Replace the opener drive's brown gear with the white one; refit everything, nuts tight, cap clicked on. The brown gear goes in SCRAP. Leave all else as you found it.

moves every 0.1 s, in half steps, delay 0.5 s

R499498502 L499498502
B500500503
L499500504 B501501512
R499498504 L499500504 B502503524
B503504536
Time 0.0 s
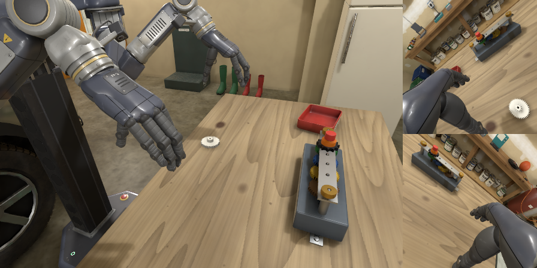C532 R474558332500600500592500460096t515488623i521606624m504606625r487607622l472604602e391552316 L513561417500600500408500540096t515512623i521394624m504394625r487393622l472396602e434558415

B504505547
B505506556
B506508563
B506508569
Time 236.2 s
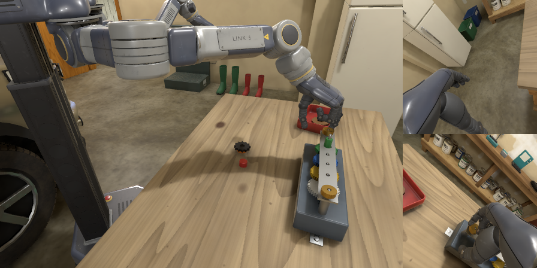C532 R569580379501600500595499469029t515517624i517578626m506544574r490541566l479539559e471522353 L504561527500600500405500468096t515512623i521394624m504394625r487393622l472396602e446558472

R510500546
R519500548
R525498538501496498500i501507501
R525502508500496500500i500509501
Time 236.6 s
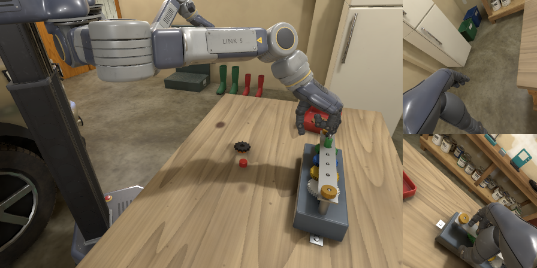C532 R564580372501600500595498469028t515517624i515576625m506544574r490541566l479539559e465521348 L503561526500600500405500469096t515512623i521394624m504394625r487393622l472396602e446558471

R513500482i499503500
R499496462i499500500e491500492
R486494456
R474496451498500499500i498498500
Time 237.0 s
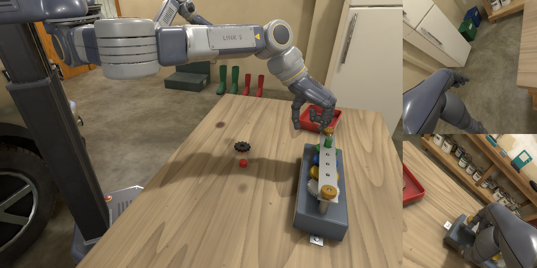C532 R565579380502600499595498469025t515517624i516570624m506543574r490541566l479539559e469521351 L503561526500600500405500469096t515512623i521394624m504394625r487393622l472396602e446558472

R469498465i498491500
R470498492500500500500i500489500
R483496520i500497500
R496498539499498502500i501500500
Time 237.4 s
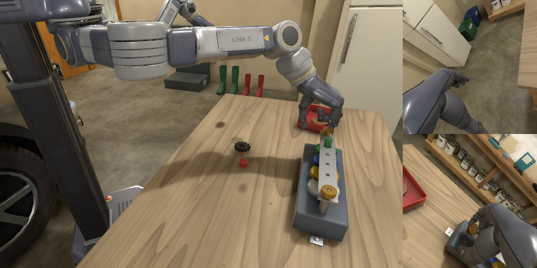C532 R569580379502600500596498471029t515517624i516578625m506544574r490541566l479539559e470522353 L504561527500600500405500468096t515512623i521394624m504394625r487393622l472396602e446558472

R507498546i500501500
R518498553e527496524
R526498546e527500524
R531500538504492498500i501507501e521506518
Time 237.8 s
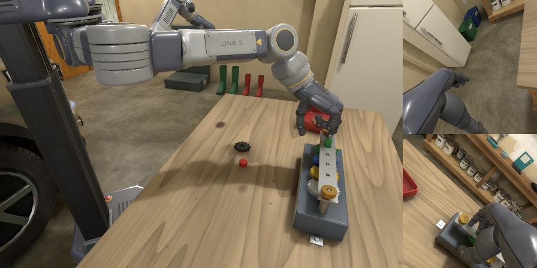C532 R564580372502600500596498472028t515517624i515576626m506544574r490541566l479539559e465522348 L503561526500600500405500469096t515512623i521394624m504394625r487393622l472396602e446558471

R528500522i501510501
R520498507504488498500i501516502
R519498506i501521502
Ri501525503
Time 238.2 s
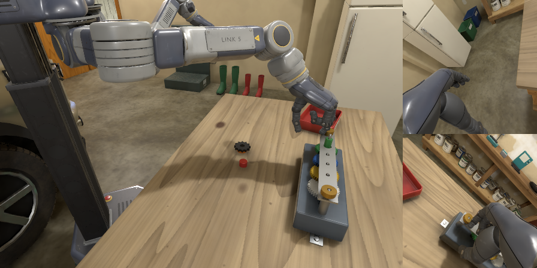C532 R564579375501600498595499469025t515517624i514571625m506543574r490541566l479539559e467521350 L503561525500600500405500469096t515512623i521394624m504394625r487393622l472396602e447558471

R515498516i501530503
Ri501534503
Ri501537502
Ri501540501
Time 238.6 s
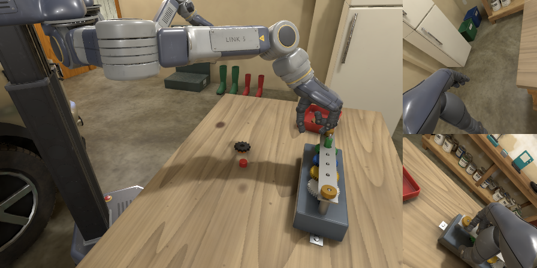C532 R566580374500600498596499471020t515517624i516561623m506543574r490541566l479539559e469522351 L503561526500600500405500469096t515512623i521394624m504394625r487393622l472396602e447558472

Ri501543500
Ri501545499
Ri501546499
Ri502546498
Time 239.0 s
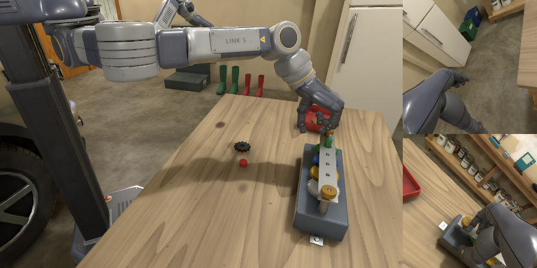C532 R566580374500600499596500472020t515517624i517560622m506544574r490541566l479539559e469522351 L502560526500600500405500468096t515512623i521394624m504394625r487393622l472396602e447558472

hold
Ri502545498
hold
hold
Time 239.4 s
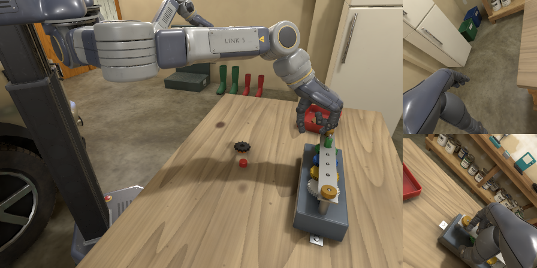C532 R565579374500600499596500472021t515517624i516563623m506544574r490541566l479539559e468522351 L502560526500600500405500468096t515512623i521394624m504394625r487393622l472396602e447558472

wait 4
R509500514
R498498511
R488494508
R486486507t500505500i499519501
R505476504501494496500t501507500i500497500
R527468502501488496500t501514498i501482497m500500497r500500498l500501498e509488508
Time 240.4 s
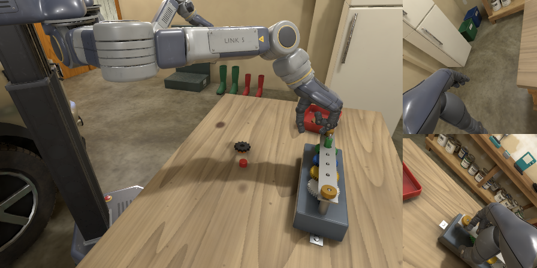C532 R565579374500600499596500473022t515517624i516564624m506544574r490541566l479539559e468522351 L502560526500600500405500468096t515512623i521394624m504394625r487393622l472396602e447558472

R541476504501482498500t502519496i503475495r500500497l501500497e524498518
R548490499500482500500t501514497m501500497l501501497
R540504497498486499500t500509498m501500497r500500497l501501497
R524514497498490499500t498487503i497514504m500500502r500500502l500500502
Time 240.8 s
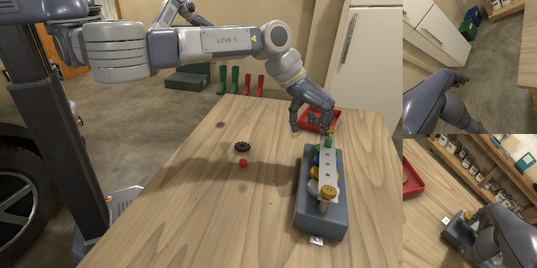C532 R561579375500600499596500473028t515519624i515580626m506544574r490541566l479539559e465522348 L503561527500600500405500468096t515512623i521394624m504394625r487393622l472396602e447558472

R510518501501494498500i497516504m500500502r500499503l500499503
R500518503
R497512500m500500502r500500502l500500502
hold
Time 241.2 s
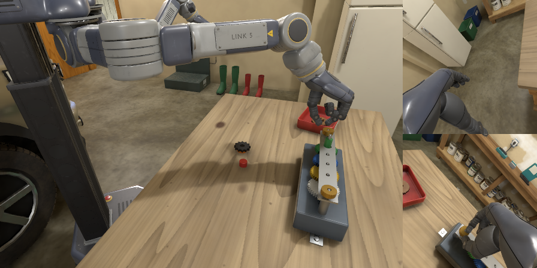C532 R571575375501600500599499485000t517537621i518555621m506544571r490541563l479540557e469522351 L503561527500600500405500468096t515512623i521394624m504394625r487393622l472396602e447558472

hold
Rt500506500i500497500
Rt500505500i500496500
Rt500505500i500496500
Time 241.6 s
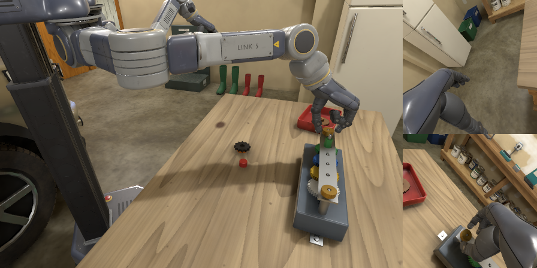C532 R573579374501600500599499489018t515524624i515570625m507544572r490540565l479539559e471525353 L503561526500600500405500468096t515512623i521394624m504394625r487393622l472396602e447558472

Rt500504500i500496500
Rt500504500i500496500
Rt500499500i500496500
Rt501500500i500499500
Rt501508498i501493498m500500499r500500499l500500499
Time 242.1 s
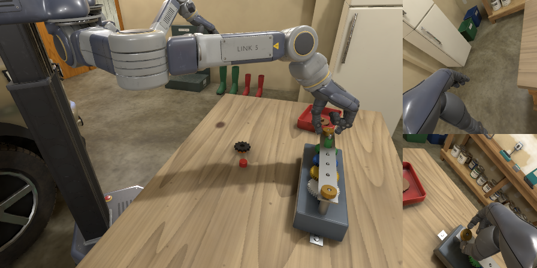C532 R573580374502600500599498488014t515527624i515569625m506544574r490540566l479539560e471526353 L503561526500600500405500468096t515512623i521394624m504394625r487393622l472396602e446558472

Rt502517495i503485495m500500497r500500497l500500497
Rt502522493i503480493l501500497
Rm500500497r500500497
Rm500500497r500500497l501501498
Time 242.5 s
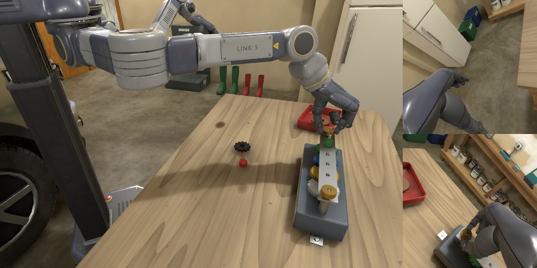C532 R574580374502600500599498488011t515528624i515565626m506544574r490540566l479539560e471526353 L503561526500600500405500468096t515512623i521394624m504394625r487393622l472396602e446558472

Rm500500497l500500498
Rm500500497r500500497l500500498
Rm500500497r500500497l500500498
R497496503500502500500
R497496503498516499500m500500497r500501497l500501498
R497496503498532499500
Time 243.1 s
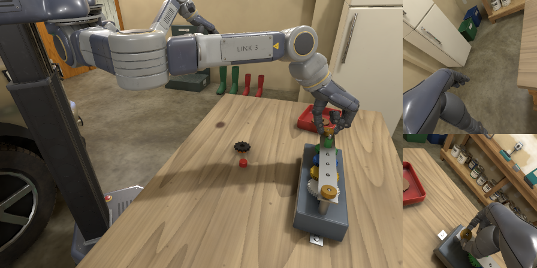C532 R573580374502600500599498488008t516531624i515563625m507544570r490540562l479539556e471526353 L503561526500600500405500468096t515512623i521394624m504394625r487393622l472396602e447558472

R497496503500540500500
R497496503500540500500m500501498r499501499l500501498e524480524
R499496502500540500500
R497496500500540500500t507520493r499501499
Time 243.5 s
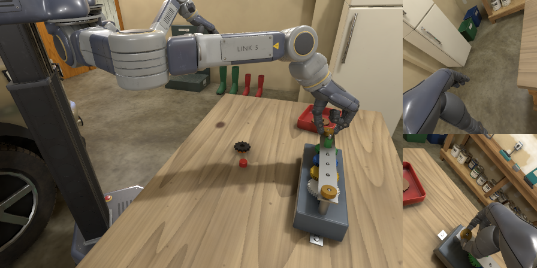C532 R573580374501600500599499488008t515531624i515563625m507544566r490540559l479540554e471526353 L503561526500600500405500468096t515512623i521394624m504394625r487393622l472396602e447558472

R497496500498540499500
R496496499497538500500t511520493r500502499
R494496500499524502500
hold
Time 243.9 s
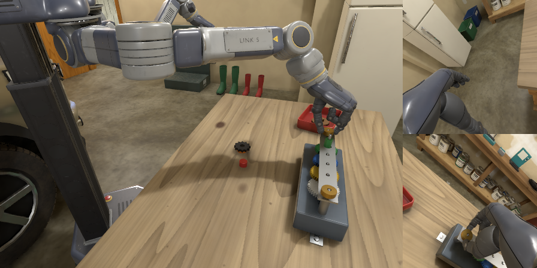C532 R574580375502600500593498462008t511531624i515563625m507544564r490541557l479541552e474522356 L503561527500600500405500468096t515512623i521394624m504394625r487393622l472396602e446558472

R494496500500502500500t513520494
hold
Rt511516496i502487496
Rt503506499i500495499
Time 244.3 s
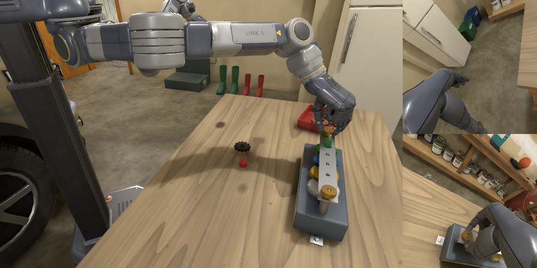C532 R574580375502600499578498437008t508531623i516563625m507545563r490542556l478541551e479521361 L503561527500600500405500468096t515512623i521394624m504394625r487393622l472396602e446558472

Rt499500500i500501500
Rt499498500i499502500
Rt500497500i500503500
Rt500496500i500503500
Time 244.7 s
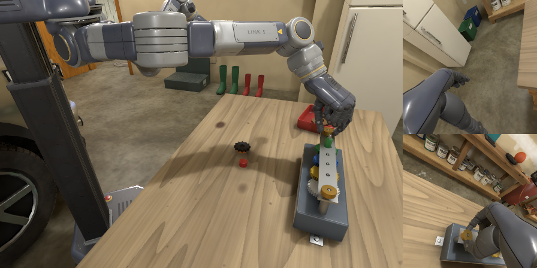C532 R574580375501600498576498435008t509531624i516563625m507545563r490543556l478541551e479521362 L503561526500600500405500468096t515512623i521394624m504394625r487393622l472396602e446558471

Rt503494500i500506500m500499505r500498504l500499504
Rt505495500i500504500m500499506r500499503l500499503
Rt505497500i499502500m500500506r500498507l501498506
Rt504498500m499500506r500499504l500499503
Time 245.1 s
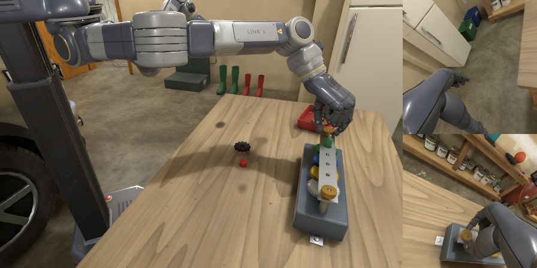C532 R574580374501600498576498434011t508530624i516566625m507545563r490543556l478541551e479520362 L503561526500600500405500468096t515512623i521394624m504394625r487393622l472396602e446558471

Rm499500505r500500504l500500503
Rm500500502r500500502l500500502
R499494502m500500502r500500502
R499478502m500500502l501500502
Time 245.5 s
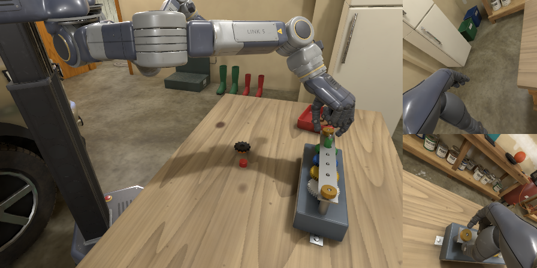C532 R573580374501600498575498434019t512524624i516571625m507544568r490542559l478540554e479520362 L503561526500600500405500468096t515512623i521394624m504394625r487393622l472396602e446558471

R492462503t500495500i500505500r500500502e500480503
R467458514500496500500t500490500i500510500r500499501l501500501e479468484
R439464524500490500500r500499501e465484464
R417488531500486500500i500506500e453502451
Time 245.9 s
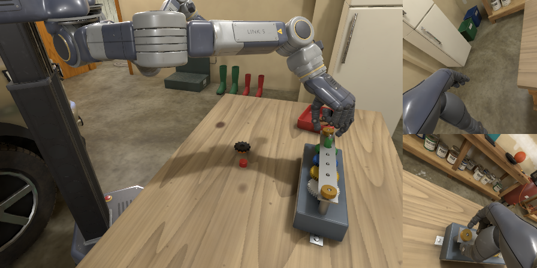C532 R573580374501600498575498434020t515523624i515571625m506544572r490541564l478540558e479520362 L503561526500600500405500468096t515512623i521394624m504394625r487393622l472396602e446558471

R403514535500484500500e448510450
R396528540500482500500e447508454
R397532543502482501500e449504461
R397532543502482501500
